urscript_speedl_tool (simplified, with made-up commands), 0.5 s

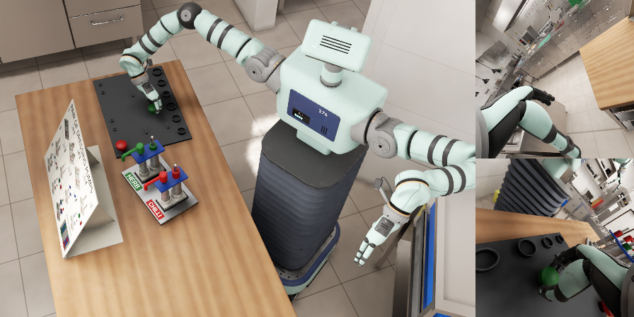R -234 1504 1336, 0 100 0, 67 0 -74, 34, tips 13 16 104, 18 62 105, 3 63 105. L 406 1179 597, 0 100 0, 62 0 79, 81, tips 13 10 103, 18 -89 104, 3 -90 105. Base. Camera 1544, 5 81 59, 100 -6 0

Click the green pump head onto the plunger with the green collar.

right: speedl(in_tool([-0.044, 0.061, -0.108, 0.00, 0.01, 0.05]), a=5)
right: rq_move(199)
right: set_thumb([0.001, 0.019, -0.007])
right: set_index([-0.002, -0.014, -0.005])
right: set_middle([0.002, -0.009, -0.003])
left: speedl(in_tool([0.001, 0.000, 0.000, 0.00, 0.00, 0.00]), a=5)
left: rq_move(0)
left: set_thumb([0.000, 0.000, 0.000])
left: set_index([0.000, 0.000, 0.000])
left: set_middle([0.000, 0.000, 0.000])
set_base([0.000, 0.000, 0.000])
